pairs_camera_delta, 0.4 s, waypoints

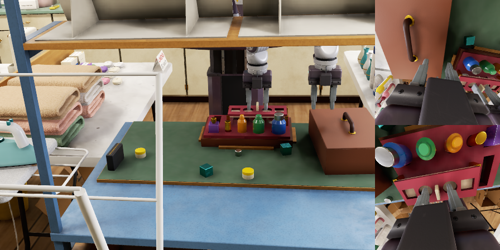R 242 -67 1704, 6 91 40, -99 -1 16, 46. L 426 -65 1551, 5 91 41, -98 -2 18, 45. Base. Camera 750, -6 -91 -40

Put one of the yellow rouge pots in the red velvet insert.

R: position x=-33 y=-25 z=-24 rotation rx=-0.2 ry=+0.1 rz=-0.1 | L: position x=+0 y=+0 z=+0 rotation rx=-0.6 ry=-0.3 rz=-0.4 | base forward=+0 left=+0 turn_left=+0.0
